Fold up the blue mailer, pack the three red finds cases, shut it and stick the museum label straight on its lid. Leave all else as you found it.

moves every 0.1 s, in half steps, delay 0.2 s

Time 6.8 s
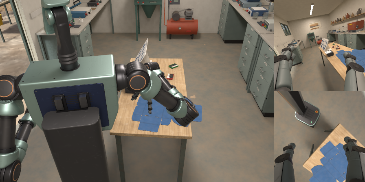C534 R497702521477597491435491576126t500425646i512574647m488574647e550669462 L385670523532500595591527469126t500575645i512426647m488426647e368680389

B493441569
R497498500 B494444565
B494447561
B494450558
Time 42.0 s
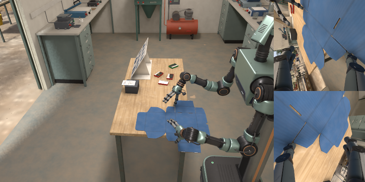C534 R552769608449577462439437452126t500425646i512574647m488574646e657750624 L546768529469559575522581446126t500578644i512426647m488426647e642749474

Lt500495502
hold
Lt500495502
Rt500498499 Lt500495502
Lt500495502
Rt500499499 Lt500494502
hold
Rt500499500
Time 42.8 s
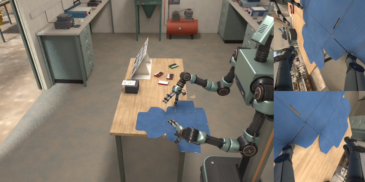C534 R552769607449577462440437452126t500424645i512574647m488574646e657750624 L546768529469559575522581446126t500576645i512426647m488426647e642749474

hold
Rt500502501i500496500m500495500 L501496504t500495502
R503496503i500491501m500491501 L498488501
R502488506t500508503i500496502m500495502 L499480498
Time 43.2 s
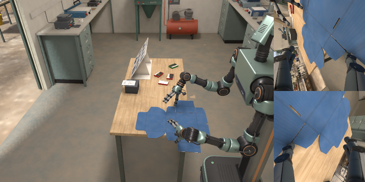C534 R552769608450577462439437452126t500424645i512572647m488571647e657750624 L546768529469559575522581446126t500575645i512426647m488426647e641749474

R501478507t500508503 L499476496t500496502
R504476502496502498500m500501501 L497478490
R525480477482508484500 L478482479512498505500t500498501
R546490452467514470500t500503500i500498500m500498500 L455490467522494511500t500503499
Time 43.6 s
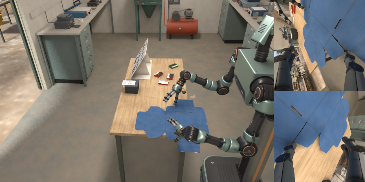C534 R553765608451577460437436455121t500431648i512569649m488568648e656749626 L545763527468557576522582447126t500571647i512426647m488426647e640748472

R557500437460516461500t500498498i500501498m500501498 L444494460526492512500
R559508433456516456500t500500498i500494498m500499498 L443494462529492513500t500504498
R557510437454516457500t500501498i500500498m500499498 L445502470530492514500
R557508437453516456500t500503499i500498499m500496499 L447510479531492516500
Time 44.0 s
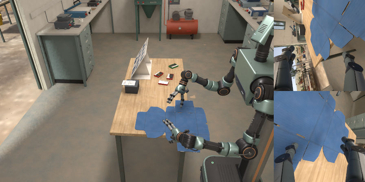C534 R564765596465575444418446479119t500431646i512567648m488567647e658750623 L534762520461541583517591463126t500574646i512426647m488426647e635745465

R554506440456516456500t500504499i500498499 L452520493531496516500
R551506442456516456500t500508502i500492501m500493502 L457528504531498516500
R547506443454516457500t500520503i500484503m500485503 L465530514528498516500
R548504445454518457500t500501501i500498501m500498501 L473528517523498512500
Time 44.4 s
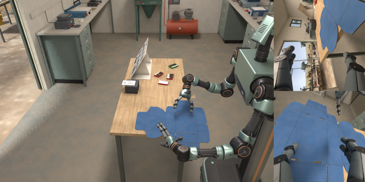C534 R576767582480561424404474505110t500436646i512563647m488563647e664751619 L522766518455515588507599487126t500575645i512426647m488426647e627743469

R545504448456518456500t500495498i500504499m500504499 L482518522515500509500
R543504449456516456500 L487510529508500506500
R540508454457516460500 L491504530
R534512462462514464500 L494500531
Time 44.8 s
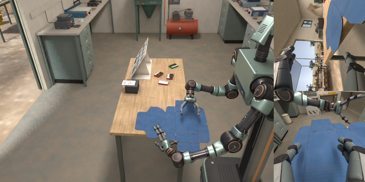C534 R587768568486535407404516521108t500437646i512562647m488562647e673752614 L517770524454499589500600501126t500575645i512426647m488426647e617740476

R521522478475508476500 L496498529
R508530494491504492500 L497498531
R503536497 L495498532
R503534500 L496496529
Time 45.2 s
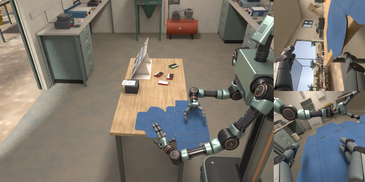C534 R590773564484523404409534523110t500436645i512563647m488563647e678752611 L515770531454500589500600500126t500575645i512426647m488426647e616739481

R501524502 L498484520
L501472507503500500500
Rm500506499 L504468507504500502500
Rm500507499 L505470512507502502500t500499501
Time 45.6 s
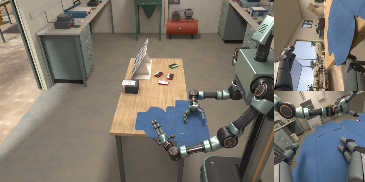C534 R590775564483521404407530523107t500436645i512563647m488558647e678752611 L515766534454499589499600501126t500576645i512426647m488426647e616740483

R507516499m500508499 L511474522515506506500
Rm500509498 L517474530522508511500
Rm500510498 L525460531523516509500t500493503
Rm500511498 L534442529523524502500t500487506
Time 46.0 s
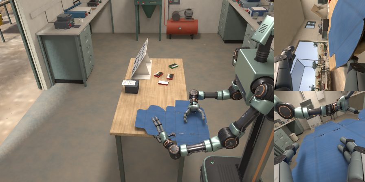C534 R590775563482522404407529524108t500436645i512563647m488558647e678752611 L516762535456491589494600507126t500585641i512426647m488426647e617740483

Rm500512498 L543424521519532498500t500481509
Rm500512498 L545424502509534498500t500488505
Rm500513498 L552426494497538497500t500491503
L559432493489540496500
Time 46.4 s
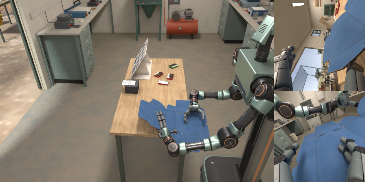C534 R590775564482521404407529523108t500436645i512563647m488559647e678752610 L524748538476483596495599516126t500574646i512426647m488426647e616740482

Rm500514497 L567440497486536496500t500497501
Rm500515496 L571450496486530499500t500499501
Rm500516496 L577458493487524500500t500501500
L580468491489516499500t500501500
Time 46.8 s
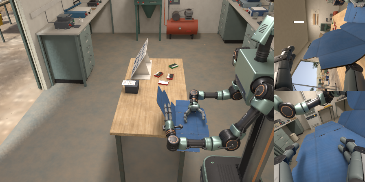C534 R590775564483521404407529523108t500436645i512563647m488559648e678752611 L539736537501494600500600506126t500570647i512426647m488426647e618740477

Rm500517496 L585484490494510499500t500502499
Rm500518495 L588498487t500502499
L582510487500502500500t500502499
Rm500519495 L575520487t500502499
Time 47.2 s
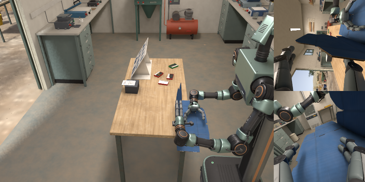C534 R590775564483521404407529523108t500436645i512563647m488560647e678752611 L560732534509500600499600500126t500573647i512426647m488426647e631744469

L565528491t500502499
Rm500519494 L549526493t500502499
Rm500519494 L519512498499500498500t500502499
Rm500520494 L484496500497498497500
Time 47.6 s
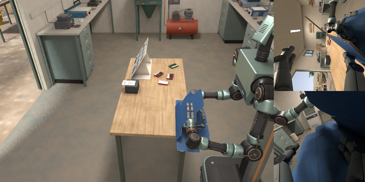C534 R590775563482521404407529523109t500436645i512563647m488561647e678752611 L573737532509500600499600500126t500573646i512426647m488426647e645746462

L443482503496496498500t500503499
Rm500520494 L406474502494496499500t500503499
L386480493
L383498480
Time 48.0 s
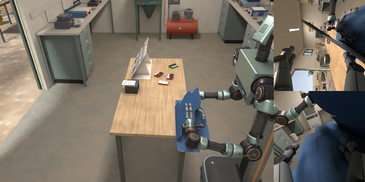C534 R590775563483521404407529523109t500436645i512563647m488562647e678752610 L558733532507503600499600497126t500576645i512426647m488426647e635745465

L396512459
Rm500521493 L419520437
L473520424497494500500t500499500
L536518427494490499500
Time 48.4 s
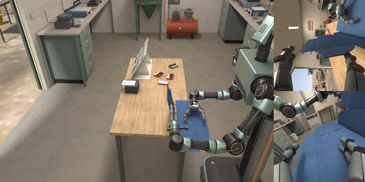C534 R590775563483521404407529523109t500436645i512563647m488561647e678752610 L539736524507503600500600497126t500576645i512426647m488426647e614735468

Rm500523492 L579514435494490499500
L594506451496490501500
Rm500523492 L562502475
L519500495
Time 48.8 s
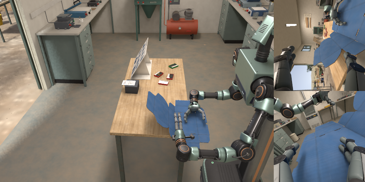C534 R590775563483521404407529523110t500436645i512563647m488562647e678752610 L553739509499507600500600493126t500575645i512426647m488426647e632736450

hold
Rm500521493 L495502504
R500516503t500505500i500496500m500506498 L503502503
R500504503t500513500i500488500m500490500 L531510503500498500500
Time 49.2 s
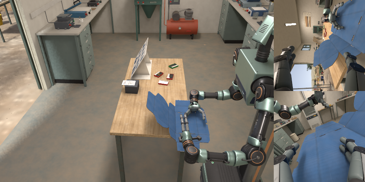C534 R590775563483521404407529523109t500436645i512563647m488562646e678752610 L556739508499507600500600493126t500575645i512426647m488426647e635736448

R500490503m500488500 L558518504500494500500
R503476503t500509500i500488500m500487501 L575520503500494500500
R503466503500498500500t500505500i500488500m500487501 L578518503500494500500
R495472504507492515500t500503500i500488500m500487500 L575518503500494500500
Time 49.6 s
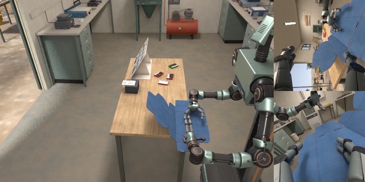C534 R590772563484523404408533523087t500448645i512551647m488552646e678752611 L566742509495507600500600493126t500575645i512426647m488426647e648734441

R484482508513486531500t500505500i500488500m500488500 L576522505500494500500
R476490509515482540500t500507500i500488500m500488500 L573522504500494500500
R478496511517478543500t500509500i500488500m500488500 L575522503502494499500
R479496509517478546500t500509500i500489500m500488500 L575520503501492502500
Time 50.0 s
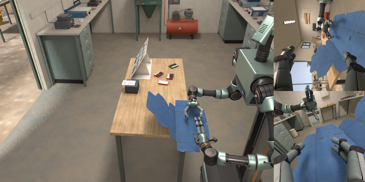C534 R586768565489529405401507514065t500454645i512536647m488536647e673752612 L584748510490507599501600493126t500575645i512426647m488426647e662726432

R482496510517480546500t500510500i500495500m500495500 L573520504501492502500
R484496508518480544500t500512500i500495500m500495500 L576522507500494500500
R484498508518480544500t500512500 L573524513500494500500
R484498508517480546500t500505499i500493499m500493499 L567528522500494500500
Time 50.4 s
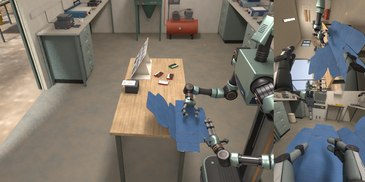C534 R583768567492537407403477499047t500464645i512528647m488529647e666752612 L598752510484506599501600494126t500575645i512426647m488426647e673715425

R486500509517480546500t500502500i500499500m500499500 L561530533500492500500
R489498509518480544500t500505499i500496499m500496499 L551532543500492500500
R489498509518478544500t500513497i500492498m500492498 L543536553500492500500
R489500509518478544500t500501500i500501500m500500499 L536534556500494500500
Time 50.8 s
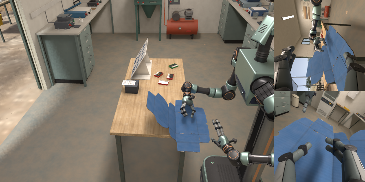C534 R579768568492547412418447480036t500471645i512524646m488525646e662752611 L611759517478506597501600494126t500575645i512426647m488426647e687718432

R488502507517480546500t500498501i500504501m500503501 L531534557497494500500
R491504508516480544500 L525530552497494500500
R494506508516480541500 L518526547
R495514504513486531500m500502500 L506518542500498500500
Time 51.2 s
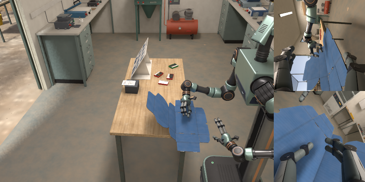C534 R576769570488554417444427460034t500474645i512525647m488524646e661752609 L617766529473506596502600494126t500575645i512426647m488426647e701728452

R497524503508492519500 L489510537
R500530503 L478506533
R501530502 L473502530
R500530500 L473502530
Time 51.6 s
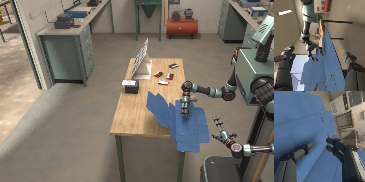C534 R575774571485558420460422451036t500473645i512526647m488526646e662752608 L616770538471506596502600494126t500575645i512426647m488426647e703734467

R503526500 L476498528
R503522500t500494502 L481478518
Rt500490503 L484456506500502500500
Rt500487504 L483448501500504500500t500499501
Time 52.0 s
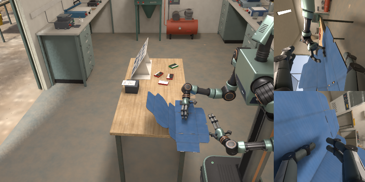C534 R575778571485558420460422451027t500482643i512526647m488526646e662752609 L611768543472506596502600494126t500576645i512426647m488426647e701738474

Rt500484504 L477446503500508500500
Rt500482505 L470448504500510500500t500496502
Rt500480505 L461454506501512502500t500494503
Rt500478505 L453462505500512503500t500494503
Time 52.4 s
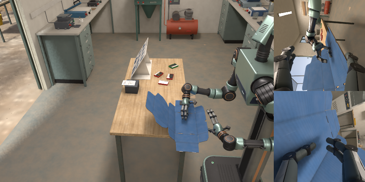C534 R575778571485558420460422451027t500482643i512526647m488526646e662752608 L606756544478507597503600494126t500579644i512426647m488426647e696740470

Rt500477505 L447472508500512503500t500493503
Rt500475505 L442484509501510502500
Rt500473504 L440494508501508502500
Rt500472504 L439504511501506502500t500496502
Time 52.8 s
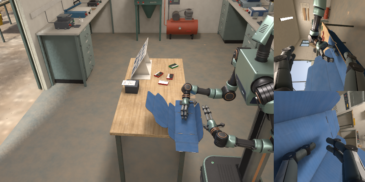C534 R575777571485558420461422451028t500481643i512526647m488526646e662752609 L597751545485507599502600493126t500575646i512426647m488426647e682746470

Rt500470504 L452512508
Rt500469504 L497506497497500503500t500498501
Rt500468503 L544498484494498502500t500499500
Rt500467503 L561502468496496501500t500502499
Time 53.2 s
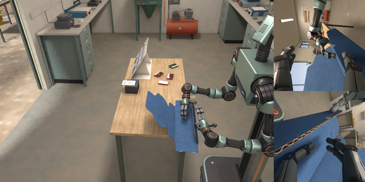C534 R575777571485557420461422452029t500480644i512526647m488526646e662752608 L590752545488508599502600492126t500571648i512426647m488426647e674749472

Rt500466503 L556510451498498501500t500503499
R506522501500500497500t500466503 L535518435497498503500t500503499
Rt500466503 L513524425494498499500t500503499
Rt500465503 L497522424496498498500t500502499
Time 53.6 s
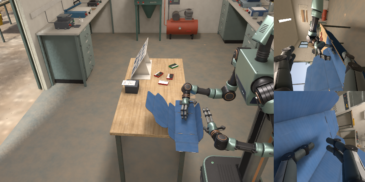C534 R575777571484557419461421452031t500478644i512526647m488526646e662752608 L601755533486512598501599488126t500573646i512426647m488426647e684739454

L483516432
Rt500464502 L460498461500502500500
L440480493500506500500
Rt500464502 L437472521500508500500
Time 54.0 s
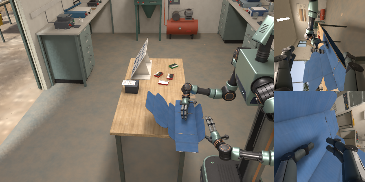C534 R575776571484557420461421452032t500477644i512526647m488526646e662752609 L595757521487513598502599487126t500575646i512426647m488426647e677729438

Rt500464502 L441474538498508501500
L455478555498508501500
L472484564500508500500
Rt500464502 L487490544
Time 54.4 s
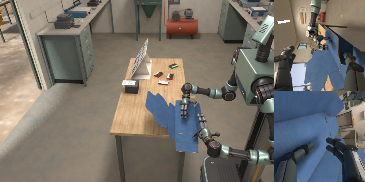C534 R575776571484557420461422452032t500477644i512526647m488526646e662752608 L585751530493513599501599487126t500576645i512426647m488426647e666741450

L496496517
R507524502t500463502 Lt500498500
Lt500498501
hold
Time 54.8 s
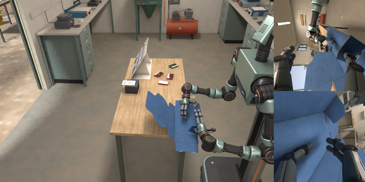C534 R575776571484557420461421452033t500476644i512526647m488526646e662752608 L584751533494513599501599487126t500576645i512426647m488426647e664745457

hold
Rt500463501 L498502504
L497502505
L497502505t500499500
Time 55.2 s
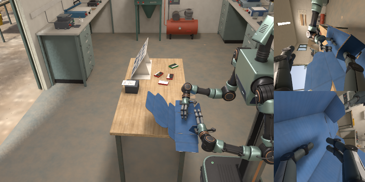C534 R575776571484557420461421452033t500476644i512526647m488526646e662752608 L584751533494513599501599487126t500575646i512426647m488426647e664745457

hold
hold
L499500508500502500500
L507502533500504500500
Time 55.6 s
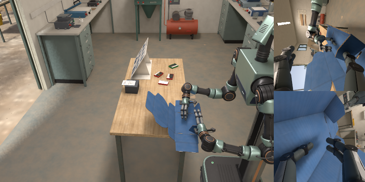C534 R574776570484557419461421452034t500475644i512526647m488526646e662752608 L584751534495513599501599487126t500574646i512426647m488426647e664745458

L515504560500508500500
Rt500464502 L527508561500510500500t500501500
L538512549500508500500
L541516531500506500500
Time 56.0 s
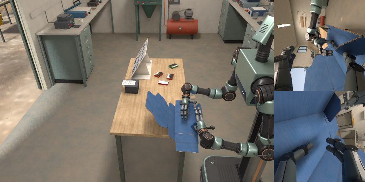C534 R574776570484557419461421452034t500475644i512526647m488526646e662752608 L587752543500513599500599487126t500575646i512426647m488426647e665749470

L530514514
L490498482499498498500
L454482450499492498500
L452484423500488500500
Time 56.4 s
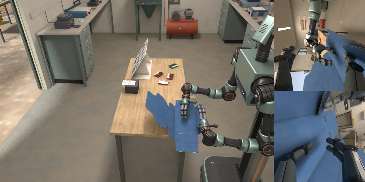C534 R574776570484557419462421452034t500475644i512526647m488526646e662752608 L592754545501514599499599487126t500575646i512426647m488426647e669750473

L465494410500486500500
L469500415500484503500
L456502428501482507500
L425504453499478514500
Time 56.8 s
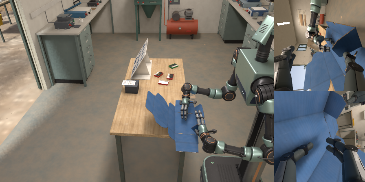C534 R574776570484557420461421452034t500475644i512526647m488526646e662752608 L582752525490514598500599486126t500575646i512426647m488426647e665741450

L396506477495476519500
Rt500465502 L381510491494474521500
L385518496495476519500
L402536503497482513500
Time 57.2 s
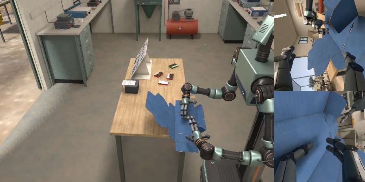C534 R574776570484557419461421452034t500475644i512526647m488526646e662752608 L562754519473514595490598483126t500575646i512426647m488426647e656741450

L425548515498486504500
L459536541
L494514559
L526484544497504500500
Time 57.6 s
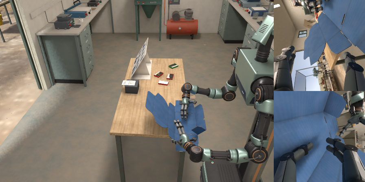C534 R574776570484557419461421452034t500475644i512526647m488526646e662752608 L546762524463513592486597481126t500575646i512426647m488426647e646746463

L546462519498510501500
Rt500465503 L554454512500514500500
L552454522502518499500t500499500
L543462540500518500500
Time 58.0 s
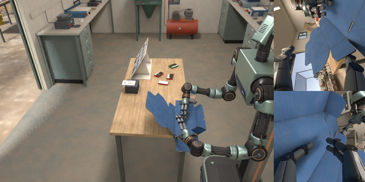C534 R574776570484557420461421452034t500475644i512526647m488526646e662752608 L555754529470513594484597481126t500576645i512426647m488426647e651747463

L534474555500520500500t500498500
Rt500465502 L519488567500520500500t500498501
L503502573500520500500t500498501
L489514566500518500500t500498501
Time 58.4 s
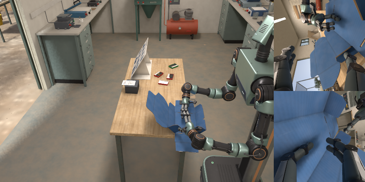C534 R575776571484557420461421452033t500476645i512526647m488526646e662752608 L562750542484513598481597484126t500576645i512426647m488426647e650749471

L479524553499518498500
L473528540499516498500t500498501
Rt500466501 L475522520500510500500
L499496480500494500500
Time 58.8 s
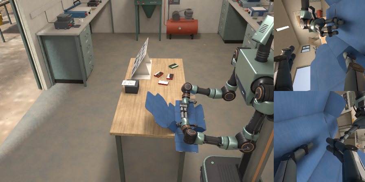C534 R574776571484557419461421452033t500476645i512526647m488526646e662752608 L559754552495514599480597486126t500574646i512426647m488426647e640750485

L524472441500478500500
L522474417500472500500t500501500
L504486411500474497500t500502499
Rt500465502 L490500415501480486500
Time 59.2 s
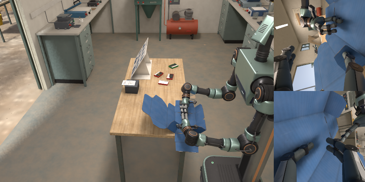C534 R575776571484557419461421452033t500476644i512526647m488526646e662752608 L560751539481514597482597483126t500574646i512426647m488426647e648750473

L487506428504488471500
L492508455506496454500
L499508480507502442500
Rt500465502 L502508490509506438500
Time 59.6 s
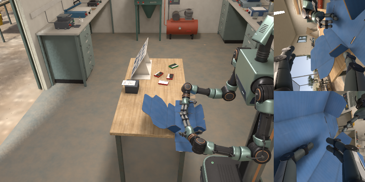C534 R575776571484557420461421452033t500476644i512526647m488526646e662752608 L559752526478516596504599484126t500575645i512426647m488426647e650745457

L502506490509506438500
L502506490508506437500
L502508490508506437500
Rt500464502 L502508490508506437500
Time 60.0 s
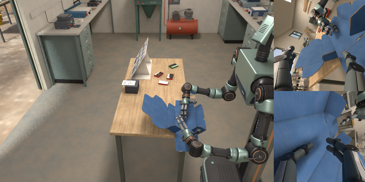C534 R575776571484557419461421452033t500476644i512526647m488526646e662752608 L560754523490518598548587489126t500575645i512426647m488426647e644744457

L502508490508506437500
L502508490509506438500
L502506490509506438500
Rt500464501 L502508490508506437500
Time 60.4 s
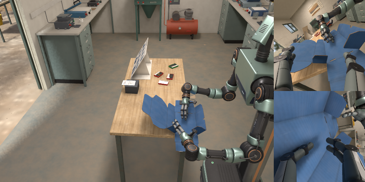C534 R575776571484557420461421452033t500476644i512526647m488526646e662752608 L561755520503512599586551491126t500575645i512426647m488426647e638743459

L502508490508508437500
L504508489507508440500
L504508492507506442500
L502504496504502463500
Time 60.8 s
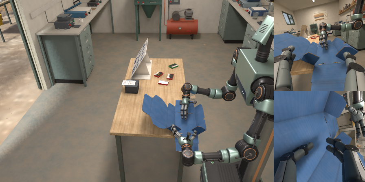C534 R574776570484557419461421452033t500476644i512526647m488526646e662752608 L562757517512502599599507488126t500575645i512426647m488426647e633743462

hold
Rt500464502
L500500503500500500500
hold
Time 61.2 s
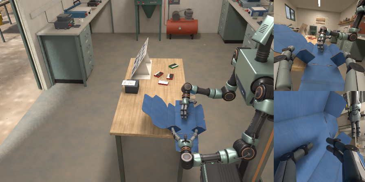C534 R574776570484557419461421452033t500476644i512526647m488526646e662752608 L562757517513500599599496487126t500575645i512426647m488426647e632742462

hold
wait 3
R508526506 L501500504 B500501500
R508526509 L499500508 B500503500
R507526515 L500500513 B499506500
